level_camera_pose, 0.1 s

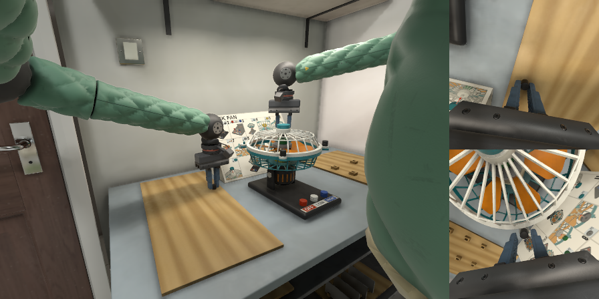R 220 153 804, -1 100 0, -97 0 25, 27. L -51 316 696, 0 100 0, -86 0 -51, 15. Base. Camera 1139, -1 26 97, 100 3 0
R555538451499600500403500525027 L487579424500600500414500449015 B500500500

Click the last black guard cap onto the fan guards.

R555537451500600500403500525027 L487578424500600500414500449000
